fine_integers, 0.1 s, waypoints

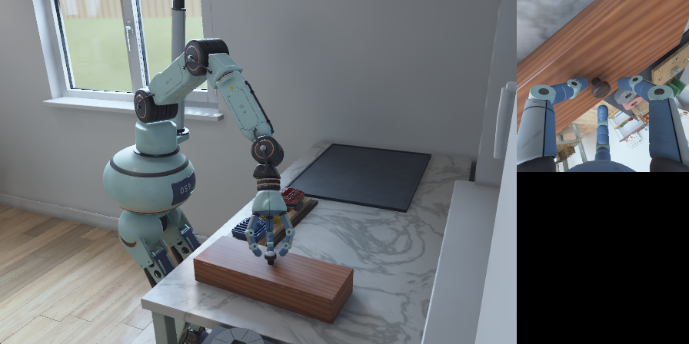R 569 -380 101, 21 -48 -85, 36 -77 53, 50, tips 0 -33 146, 28 16 146, -28 16 146. Base. Camera 984 -1292 700, -40 84 -36, 91 42 -4
56865,-38018,10080,25314,5557,1452,4979,0,-3315,14640,2838,1628,14609,-2844,1637,14610,0,0,0

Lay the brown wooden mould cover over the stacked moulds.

57011,-38210,9816,25389,5721,1547,4818,0,-3105,14641,2701,1541,14613,-2708,1551,14614,-5,-39,1
